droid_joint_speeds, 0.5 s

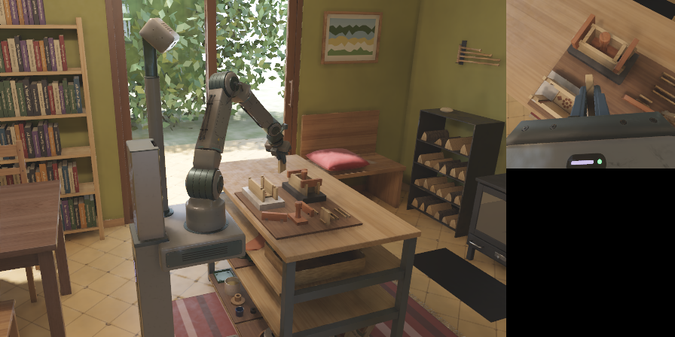R joints -56 29 -23 107 -141 -18 -34, 516 375 227, 42 33 -85, 63 -78 0, 11. Torso joints 570. Base. Camera -319 -1431 863, 34 88 -32, 94 -35 1

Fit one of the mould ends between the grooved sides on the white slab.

[-0.97, 0.47, -0.89, -0.20, 0.00, -0.24, 1.18, 1.00, 0.000, 0.000, 0.000, 0.000]
